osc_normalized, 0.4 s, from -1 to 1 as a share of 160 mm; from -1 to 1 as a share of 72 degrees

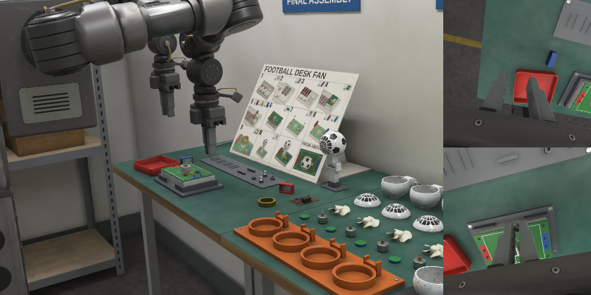R 442 12 89, 1 0 -100, 14 -99 0, 8. L 410 281 152, 0 0 -100, 15 -99 0, 29. Base. Camera -32 -1339 469, 34 91 -25, 93 -37 -6

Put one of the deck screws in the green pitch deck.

[-0.485, 0.286, -0.019, 0.000, 0.000, 0.000, 1.00, 0.000, 0.000, 0.000, 0.000, 0.000, 0.000, 0.48, 0.000, 0.000, 0.000]
